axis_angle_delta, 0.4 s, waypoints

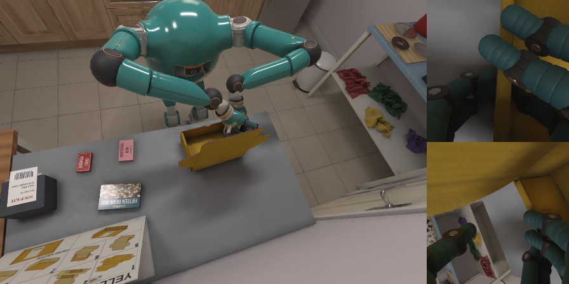R 555 118 116, 41 64 -65, -35 -54 -76, 50, tips 0 -32 146, 12 35 147, -12 36 147. L 513 104 29, 55 4 -84, 5 -100 -2, 8, tips 0 16 144, 12 -9 145, -12 -9 145. Base. Camera 810 -226 798, -35 26 -90, 31 94 15

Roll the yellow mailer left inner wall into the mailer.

right position: -0.7 -3.2 2.0; rotation: -0.92 0.01 0.40 1.9; gripper: 6.3; index: 0.0 0.5 0.1; middle: 0.0 1.5 0.1
left position: 0.1 -0.1 0.5; rotation: -0.60 -0.25 0.76 0.1; gripper: 3.9; thumb: 0.0 1.7 0.1; index: 0.0 -1.8 0.1; middle: 0.0 -1.8 0.1
base: 0.0 0.0 0.0
